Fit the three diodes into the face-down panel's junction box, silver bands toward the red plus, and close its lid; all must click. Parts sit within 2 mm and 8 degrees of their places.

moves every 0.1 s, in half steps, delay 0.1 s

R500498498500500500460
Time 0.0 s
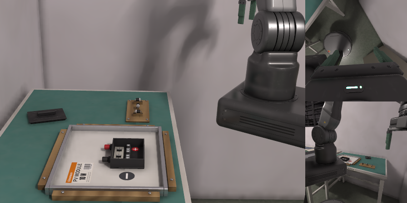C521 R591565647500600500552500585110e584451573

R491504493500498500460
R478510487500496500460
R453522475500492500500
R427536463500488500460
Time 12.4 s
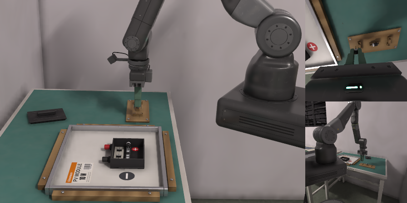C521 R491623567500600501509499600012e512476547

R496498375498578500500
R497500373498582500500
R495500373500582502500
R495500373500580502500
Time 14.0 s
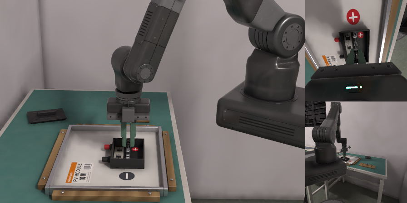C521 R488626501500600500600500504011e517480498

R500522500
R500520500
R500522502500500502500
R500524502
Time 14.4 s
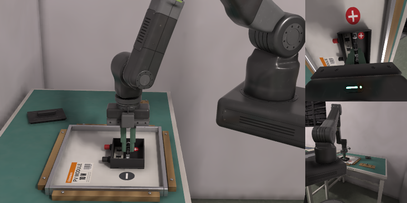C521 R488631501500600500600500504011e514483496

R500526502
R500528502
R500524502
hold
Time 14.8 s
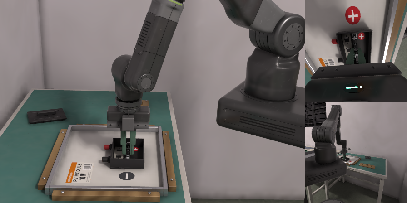C521 R488632501500600500600500504011e513485495

hold
R500514502
R500506502
R500500502
R500496502
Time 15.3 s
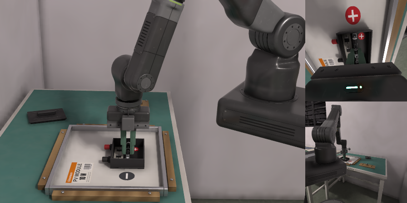C521 R488632501500600500600500504011e513485496

hold
hold
R500496502500500500515
hold
hold
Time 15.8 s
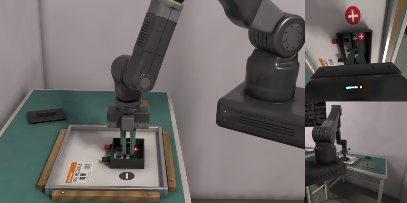C521 R488632501500600500600500504011e513484496

hold
hold
hold
R502492500
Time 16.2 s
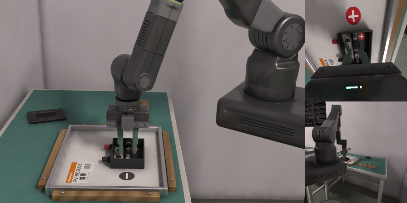C521 R488632501500600500600500504026e513484496

R502478500
R503464520
R504456550
R503464583
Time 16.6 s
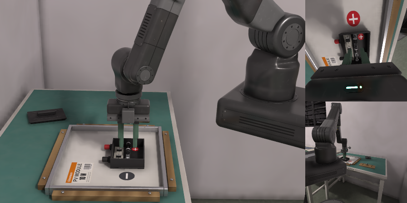C521 R488626504500600500600500504026e516481498

R505484607
R505496617
R505500619
R506498621
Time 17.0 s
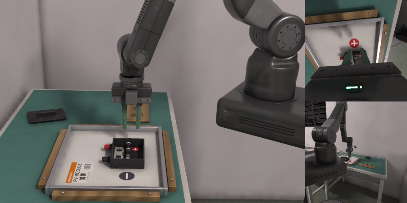C521 R489623526500600500600500504026e514476513

R506500621
R506500621
R506500621
R506498621
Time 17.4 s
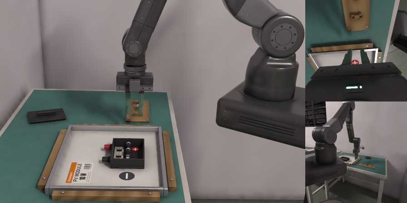C521 R490623552500600499600500504026e512476533

R505498619
R505500615
R504502609
R504508585
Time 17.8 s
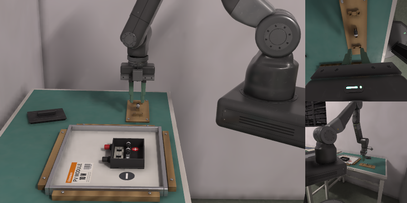C521 R491623577500600499600500504026e513477552

R504518550
R501518520
R501510504
hold
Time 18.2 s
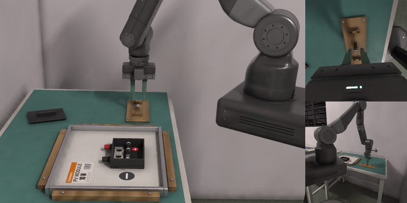C521 R491627586500600500600500504026e512481562

hold
R502510500
R502520500
R502526498
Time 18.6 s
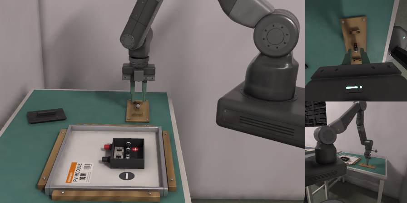C521 R491628586500600500600500504026e511482562

R502522498500500502474
R500514498
R502504500500500500500
hold
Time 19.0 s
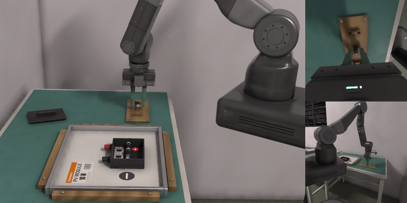C521 R491632586500600500600500504013e508485563

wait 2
R502496500
R502482500
R501464496500496500500
R502450475500478500500
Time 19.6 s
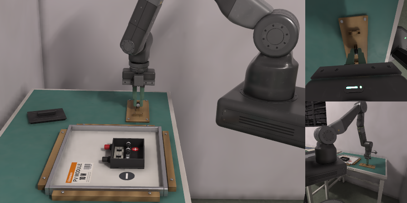C521 R491631586500600500600500504011e509484563

R500446451500454500500
R500464423500428500500
R498488403500410500500
R497500395500402500500
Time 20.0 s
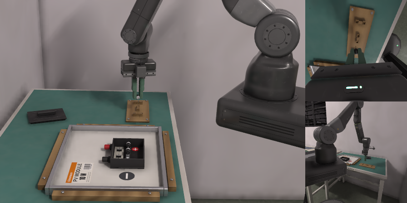C521 R491621577500600500594500535011e514476554

R499500395500400500500
R501498394500398500500
R501498394500398500500
R499500397498400500500
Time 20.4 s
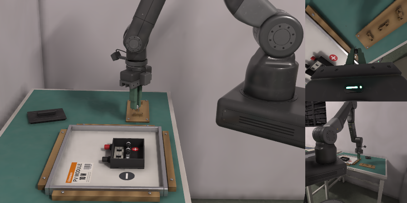C521 R490621554500600501545499589011e513475537

R499500397498400498500
R499500397500400498500
R499498397500400500500
R499498397498400500500
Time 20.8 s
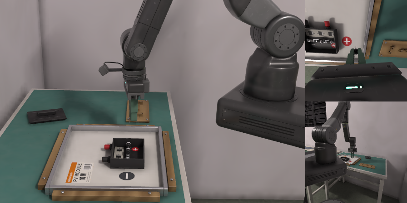C521 R489622532500600501473499596011e514475520

R499498397498398500500
R499500397500398500500
R500500399500402500500
R501502407498410500500
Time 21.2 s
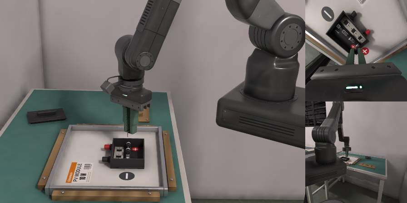C521 R489621509500600501414499551011e518475504

R499506421498424500500
R500520451500452500500
R500528478500478500500
R501520496498492500500
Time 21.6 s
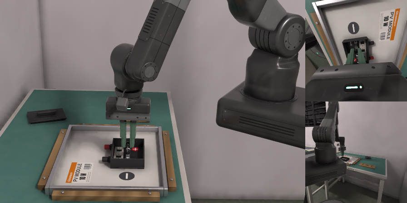C521 R488624493500600501400500500011e521478493

hold
hold
hold
R500510502
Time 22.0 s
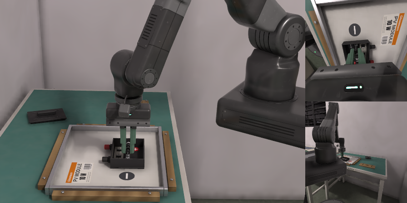C521 R488626492500600500400500496011e519480492

R500518502
R500522502
R502520502
R502522502
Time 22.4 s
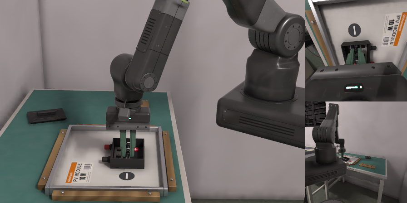C521 R488629492500600500400500496011e518483491

R502522502
R500526502
R500526502
R502524502
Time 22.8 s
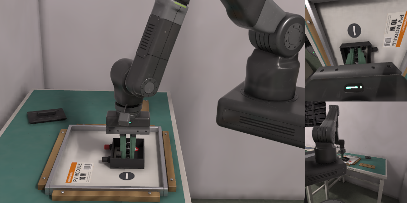C521 R488632492499600500400499496011e516485490

hold
hold
R502516502
R502508502
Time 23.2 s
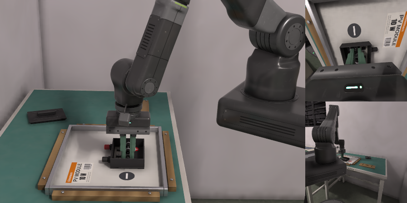C521 R488632492499600500400499496011e516485490

R502502502
R502498502
hold
hold
R502496502500500500515
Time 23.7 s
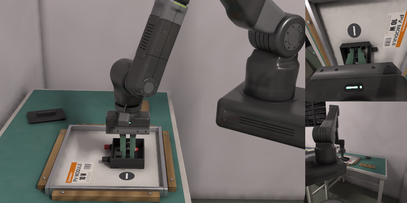C521 R488632492500600500400500496011e516485490

hold
hold
hold
hold
R500500500
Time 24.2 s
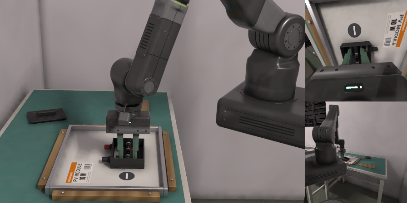C521 R488632492500600500400500496026e516485490

R500492500
R500476502
R488460514500506500500
R466454538500518500500
R439462563500530500500
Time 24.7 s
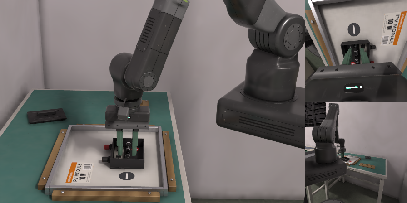C521 R487627493500600500400500498026e518481493

R422482582500538500500
R413496589500542500500
R412500592500544500500
R412498592500544500500
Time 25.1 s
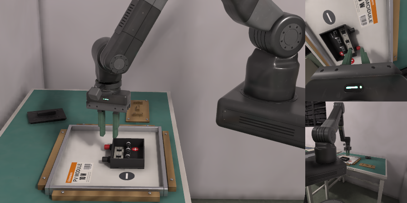C521 R472622509500600500403500524026e512480507

R414498591502542502500
R414500591502542502500
R414498591500544502500
R412498592500544500500
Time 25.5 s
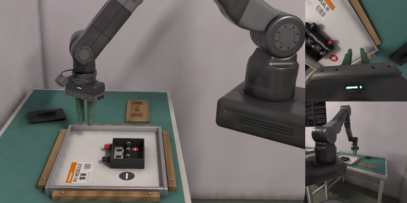C521 R453622528500600500415500553026e504487520

R414498591500542500500
R414498591500542502500
R414498591500544502500
R417498587502542502500
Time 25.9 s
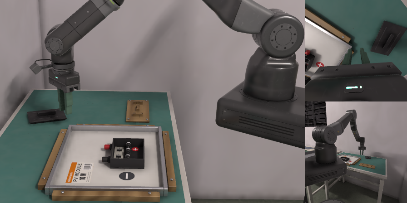C521 R434622548500600500437500577026e496496533

R422500582502538502500
R440506565500530502500
R464514540500518500500
R485516517500508500500
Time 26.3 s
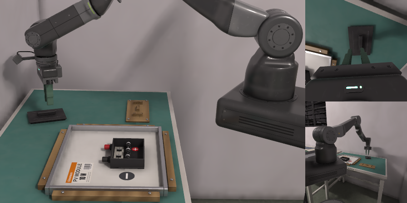C521 R417623565500600500461500592026e489510543

hold
hold
R502496500500500502500
hold
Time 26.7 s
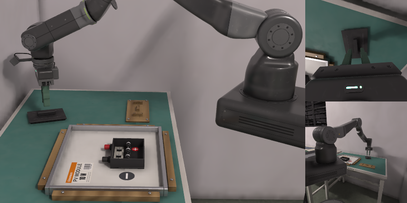C521 R415625568500600500464500593026e488514544

hold
R502508500
R502518500
R502528500
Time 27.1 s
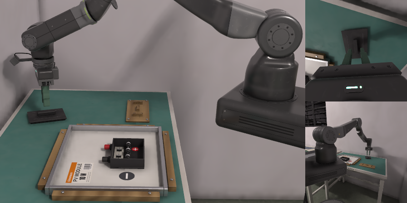C521 R415626568500600500464500593026e488514544

R500532500
R500530500
R502522500500500500474
R502512502
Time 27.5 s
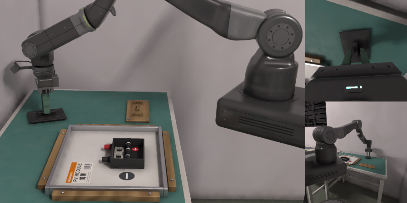C521 R415632567500600500464500593026e486519544

R502502502
hold
hold
hold
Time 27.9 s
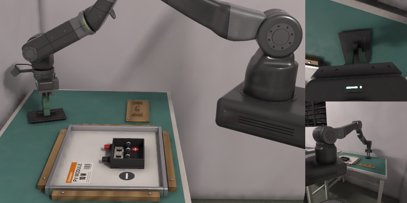C521 R415634567500600500464500593013e486520544

R502494500
R502480500
R504462499500498500500
R511432494500496500500
R523416482500490500500
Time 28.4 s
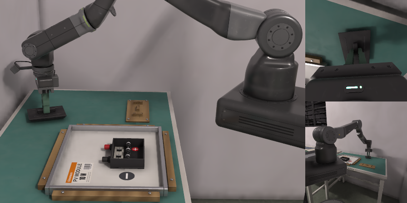C521 R415631567500600500464500593013e487517544

R551436455500476500500
R581474428500462500500
R596494415500454500500
R598498415500454500500
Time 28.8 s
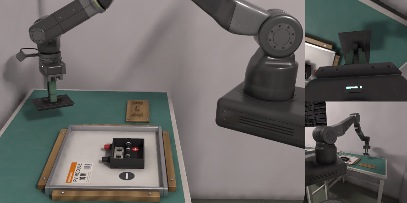C521 R425619558500600500449499586013e494500538

R598498415500454498500
R598498415500454498500
R598498417500454500500
R598498417498454500500
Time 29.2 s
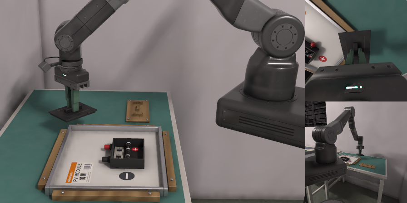C521 R445619540500600501422499563013e502487527

R598498415498454498500
R596498415500454498500
R596498415500454500500
R596498417500456500500
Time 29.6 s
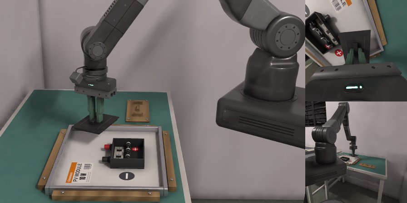C521 R465619521500600500406500533013e511479515

R591500422500458500500
R582504432500462498500
R555512452498474498500
R528520475498486500500
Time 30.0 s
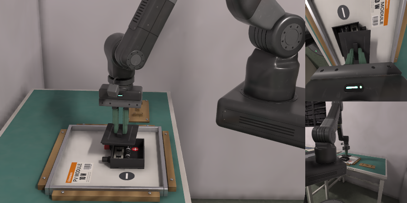C521 R484619504500600501400500502013e520475502

R511516492
hold
hold
hold
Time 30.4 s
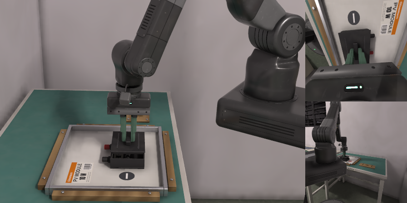C521 R488622501500600500400500496013e520476499

hold
R500512502
R500524502
R500528500
R500524500
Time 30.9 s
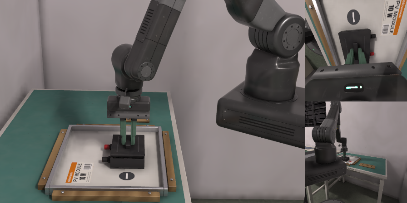C521 R488626501500600500400500496013e518479498

R502524502
R500528502
R500530502
hold
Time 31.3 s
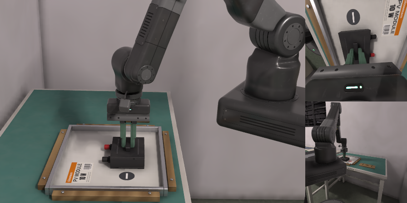C521 R488627501500600500400500496013e516480497

hold
R502518502
R502508502
R502502502
R500498502
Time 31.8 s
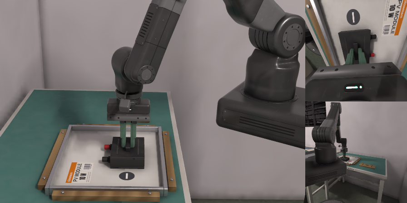C521 R488627501500600500400500496013e517480497

R500496502
hold
hold
R500496502500500500527
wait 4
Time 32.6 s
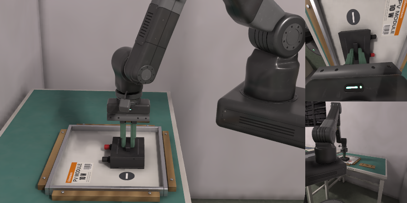C521 R488627501500600500400500496021e517480497

R502500500
R502494500
R502482500
R502462502
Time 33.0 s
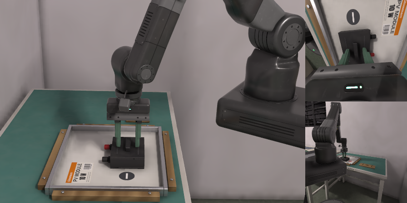C521 R488626501500600500400500496040e517480498

R502440502
R502426502
R502422500
R502432500
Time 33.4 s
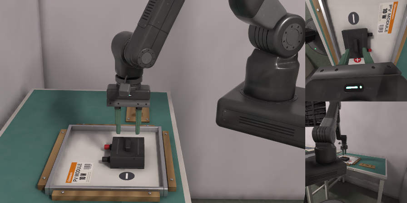C521 R488615501499600500400499496040e525471502

R502452500
R502474502
hold
hold
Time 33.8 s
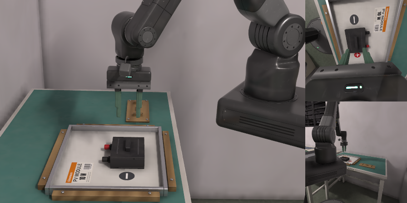C521 R488604501499600500400499496040e532464505

hold
hold
hold
R500500502
